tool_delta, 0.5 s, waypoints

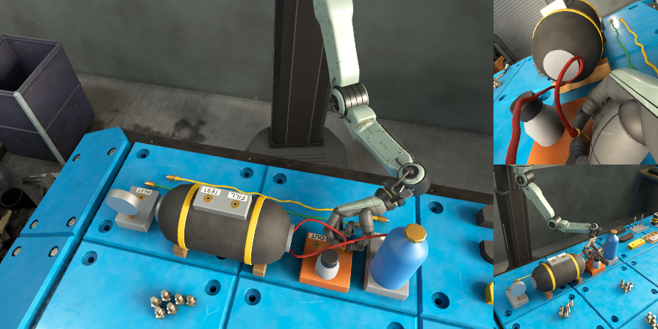R 218 937 425, -32 47 -82, -91 10 41, 2, tips 18 40 128, 25 67 133, 8 54 76, -14 52 68. Base. Camera 1790, -2 80 60, 100 3 0

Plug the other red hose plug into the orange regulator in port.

R502499498500500500498t507527485i505474479m500499500r500500500 B500500500
